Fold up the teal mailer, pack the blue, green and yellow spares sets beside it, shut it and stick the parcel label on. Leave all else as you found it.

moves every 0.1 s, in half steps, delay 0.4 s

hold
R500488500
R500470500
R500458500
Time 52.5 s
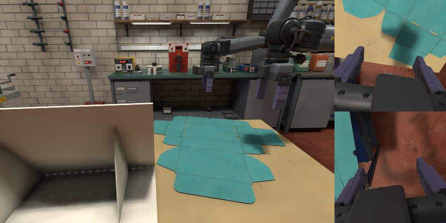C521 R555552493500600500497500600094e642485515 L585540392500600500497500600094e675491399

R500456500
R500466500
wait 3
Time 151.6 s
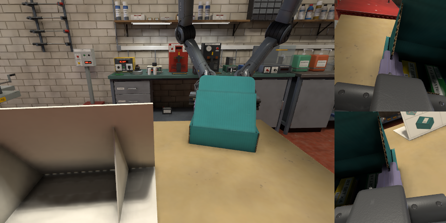C521 R531559427473520406404501528002e525477519 L584559412475520405403499525006e640478491

L509494529
L519486536506504494500
L532476522520510483500e607488519
L542470506530516476500e638482505
L542464495537520472500e638472493
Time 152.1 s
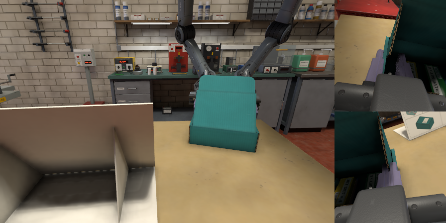C521 R531559427473520406404501528002e525477519 L584559413475520405403499525026e640478492

L543458483544526467500
L541450470547534462534
L532440467542544460500
L517434467532554463500
L499432469522562468500
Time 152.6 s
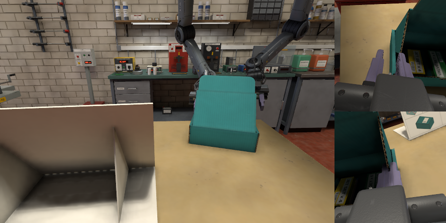C521 R531559427473520406404501528002e525477519 L592552418471544415407508536026e667473496

L483432472511566476500e559480381
L470438478503564482500e545480362
L461448483500560487500e523484357
L439456494499560490500e482504374
L409462503498564492500e433536399
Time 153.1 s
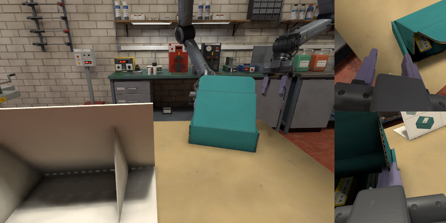C521 R531559427473521406404501528002e525477519 L598536410464580452438518576055e694466478

L381476516497560499500e399554425
L370490526497548503500
L379498529497536505500
L401500526497526505500
L438500517499516503500
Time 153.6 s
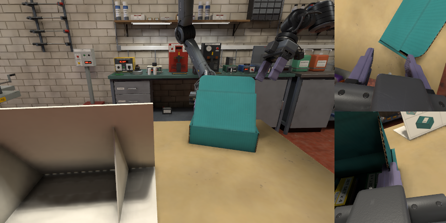C521 R531559427473521406404501528002e525477519 L584521407453585476495524597060e694466444

L475498508
hold
L500500500
hold
L502508506502502499500
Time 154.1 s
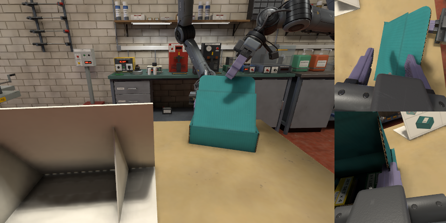C521 R531559427473521406404501528002e525477519 L556520413446583490525528593060e670476435

L505520515506504498500
L507532521510504497500
L507542521513502496500
L507550517517500495504
L505558509519500494500
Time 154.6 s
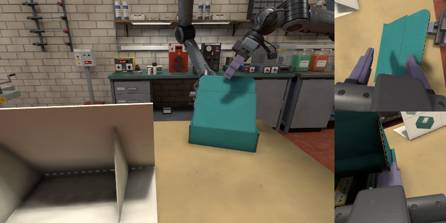C521 R531559427473521406404501528002e525477519 L556521414446583491526527593060e670476435

L503560501520500492492
L501560496524500490500
L500550492508500498477
L498534492475500508500
L498522492455498512460
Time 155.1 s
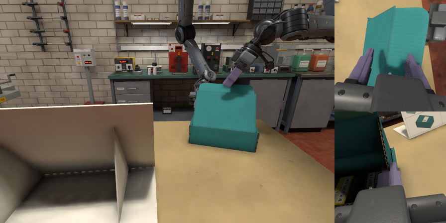C521 R531559427473521406404501528002e525477519 L557532419448586505528512595060e667477436

L498512486450498514500
L498508488454500512490
L500508492458500513490
L501506489464500511490
L500502485471500507490
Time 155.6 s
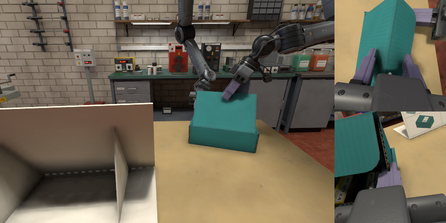C521 R531559427473521406404501528002e525477519 L556542417447585499528519594045e668478438

L498498486480498504483
L497498490490498503500
hold
hold
hold
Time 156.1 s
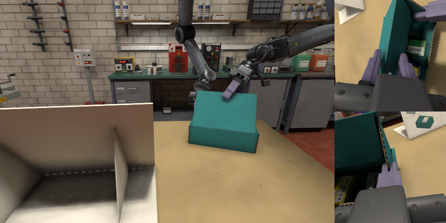C521 R531559427472521406404500528002e525477519 L556543414439573469524554580035e675476442

hold
R500500500499498498524 L501504502500500500503
hold
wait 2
L501504502
R501500502500500500500
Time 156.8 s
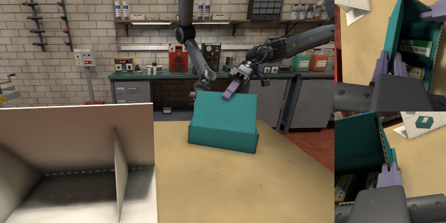C521 R531559427473521406404501528002e525477519 L555542413438571466523558578013e675476442

R504496511
R510490532
R500482548508494500500 L501504502
R476474551523484501500 L501506504498500501500
R453470550537474503500 L502510508496500501500
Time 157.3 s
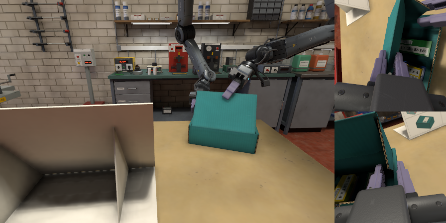C521 R531559427473521406404501528026e525477519 L555542413438571466523558578017e675476443

R441470539547466502500e335416555 L505518515492500502500
R432470525551462503500e333404529 L505528524487500504507
R436472516547464502500e350410496 L507536529487500504500
R447478510539470503500 L509540529487500504514
R470488505523482501500 L508542527489500504500
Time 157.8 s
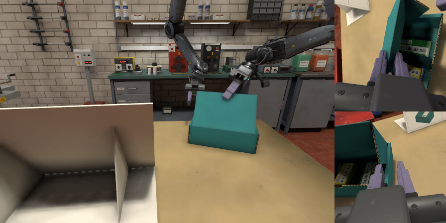C521 R527553438483536408402496517026e505468532 L556543414437570465523559577018e675476443

R490496501 L508542527492500502535
L510538526515500495500
R499500498 L510532526542500487519
L508524520550500485500
L508522519547500483500
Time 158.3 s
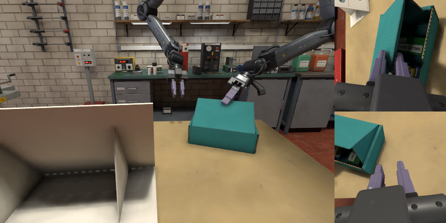C521 R512547443505568427401493486026e471447532 L557552420435562456520569569027e673478450

R501500502 L507524515540500486500
L503522510532500490500
L502524506521502493500
L501522504511502496500
L501516502e491502490
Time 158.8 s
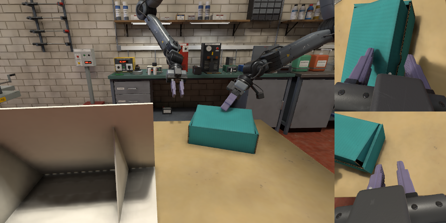C521 R512547443506568427401493486026e470447531 L559560427441578478525543587060e673478448

L501512502
hold
hold
hold
R500480500 L501476502
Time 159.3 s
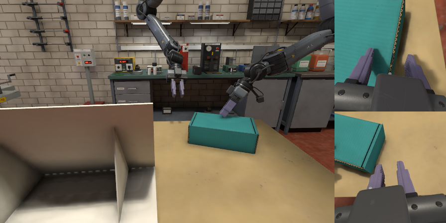C521 R512547443506568427401493486026e470447532 L560565428445583492527526593060e670479445

R500458500 L501446502
R500436500 L499416498
R500424500 L499396498
R500432500 L497386499
R500450500 L497382499
